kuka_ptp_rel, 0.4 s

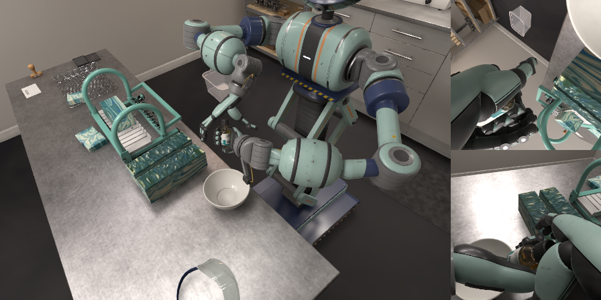R joints 103 16 -88 107 -111 91 -42, 525 61 188, 11 46 -88, 79 -58 -20, 96, tips 15 -36 106, 21 129 107, 4 130 108, -12 131 104. L joints 79 44 -80 97 -38 42 8, 580 13 182, 59 -80 -7, 76 52 40, 0, tips 65 -96 79, 22 -40 73, 5 -39 73, -11 -37 72. Torso joints 399. Camera 868 562 775, -37 -58 -73, -79 60 -7

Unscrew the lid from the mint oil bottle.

R: PTP_REL {A1 -2.26, A2 -1.31, A3 -1.90, A4 -2.10, A5 -2.49, A6 -1.98, A7 -0.04}
L: PTP_REL {A1 -0.06, A2 -0.06, A3 0.05, A4 -0.15, A5 0.02, A6 0.09, A7 -0.06}
L: SET_index({index_x -0.5, index_y 1.0, index_z 0.4})
L: SET_middle({middle_x 0.0, middle_y -0.1, middle_z 1.3})
L: SET_ring({ring_x 0.1, ring_y 0.7, ring_z -1.3})
